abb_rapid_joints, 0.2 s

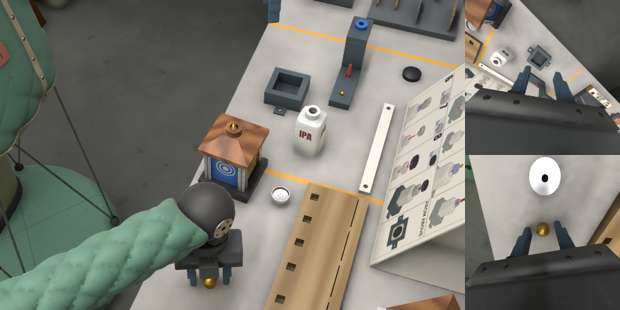R joints 110 57 -114 118 -85 78 -53, 676 -282 816, 0 0 -100, 93 36 0, 46. L joints 114 50 -92 117 -70 97 -86, 642 184 1043, 1 0 -100, -44 90 0, 46. Torso joints 481. Camera 886 -811 1873, -19 59 -78, 95 31 0
T_ROB_R: MoveAbsJ [109.7,57.3,-114.0,118.4,-84.7,78.4,-52.8], vmax, fine, tool0;
T_ROB_R: g_MoveTo 46.0;
T_ROB_L: MoveAbsJ [113.8,49.7,-92.2,117.1,-69.8,96.7,-85.9], vmax, fine, tool0;
T_ROB_L: g_MoveTo 45.9;
Set_torso [481.4];

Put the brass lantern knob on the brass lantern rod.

T_ROB_R: MoveAbsJ [109.7,57.3,-114.0,118.4,-84.6,78.4,-52.9], vmax, fine, tool0;
T_ROB_R: g_MoveTo 6.0;
